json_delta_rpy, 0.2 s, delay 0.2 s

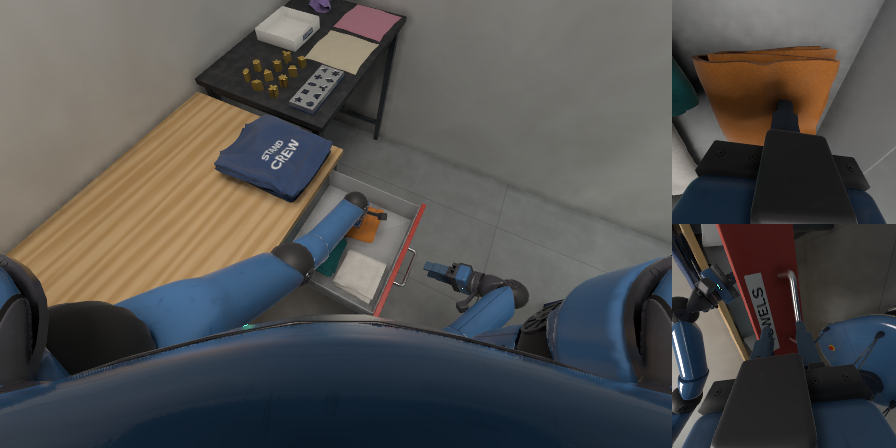R 342 -304 756, 46 70 -55, -26 -49 -83, 34. L 570 -90 681, 28 -14 -95, 85 -43 32, 0. Base. Head 0 63. Camera 93 0 1567, 46 0 -89, 0 -100 0

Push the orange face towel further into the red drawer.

{"left": {"position": {"x": -2.4, "y": 0.4, "z": 16.0}, "rotation": {"roll": 0.0, "pitch": 0.5, "yaw": 0.0}, "grip": 0.15}}
